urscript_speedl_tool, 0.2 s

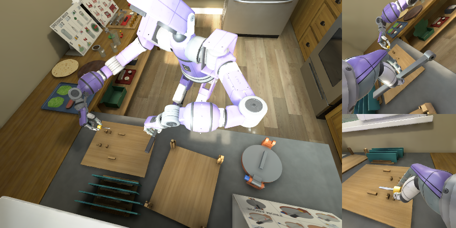R -482 819 471, 60 78 -14, -22 0 -97, 8, tips 15 31 124, 15 62 125, 7 45 63, -10 43 56. L -125 732 389, -2 100 -5, 93 -1 -38, 12, tips 15 -33 124, 22 -59 125, 4 -59 126, -12 -60 121. Base. Camera 1654, -6 83 55, 100 7 0

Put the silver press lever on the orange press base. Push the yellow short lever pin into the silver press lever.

speedl(in_tool([0.000, 0.000, 0.000, 0.00, 0.00, 0.00]), a=5) # right
rq_move(255) # right
set_thumb([0.000, 0.000, 0.000]) # right
set_index([0.000, 0.000, 0.000]) # right
set_middle([0.000, 0.000, 0.000]) # right
set_ring([0.000, 0.000, 0.000]) # right
speedl(in_tool([0.000, 0.000, 0.000, 0.00, 0.00, 0.00]), a=5) # left
rq_move(255) # left
set_thumb([0.000, 0.000, 0.000]) # left
set_index([0.000, 0.000, 0.000]) # left
set_middle([0.000, 0.000, 0.000]) # left
set_ring([0.000, 0.000, 0.000]) # left
set_base([-0.016, 0.032, 0.00])
